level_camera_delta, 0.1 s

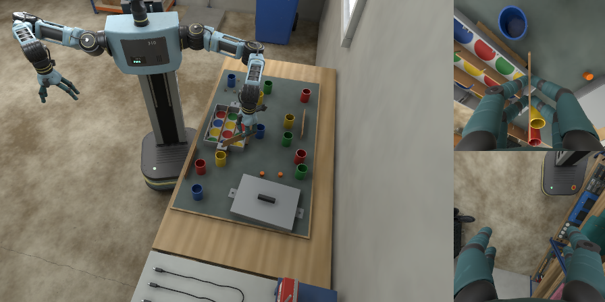R -706 903 980, 0 100 0, 99 0 13, 112, tips 19 -66 131, 19 66 131, -19 66 131, -19 -66 131. L 90 1017 876, -3 100 -3, 49 -2 -87, 0, tips 19 7 131, 19 -7 131, -19 -6 130, -19 8 130. Base. Camera 1135, 1 80 61, 100 -1 0

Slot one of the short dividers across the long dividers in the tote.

R500500500500500500500 L484500510499523501500t500487493i500521488m500518490r500483491 B500500500
